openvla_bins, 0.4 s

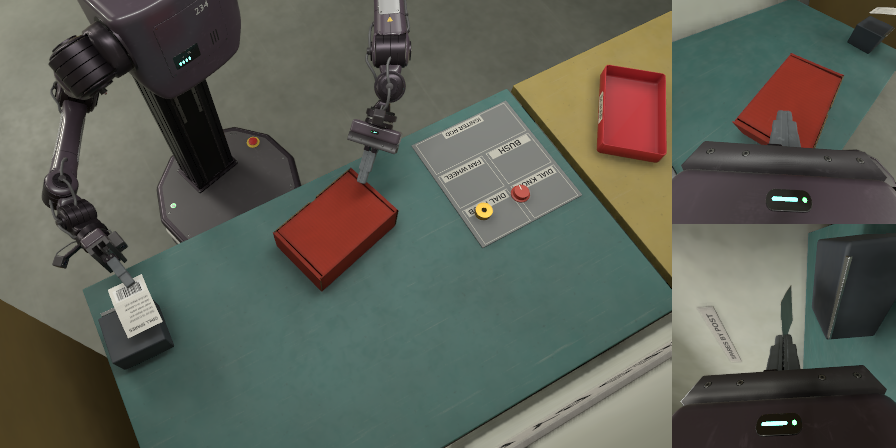R -439 123 1224, 67 67 -31, 1 41 91, 0. L 61 -105 1306, -27 93 24, -93 -32 16, 0. Base. Camera 2078, -2 -42 -91

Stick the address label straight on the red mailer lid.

195 97 137 131 121 118 0 128 128 128 128 128 128 1 128 128 128
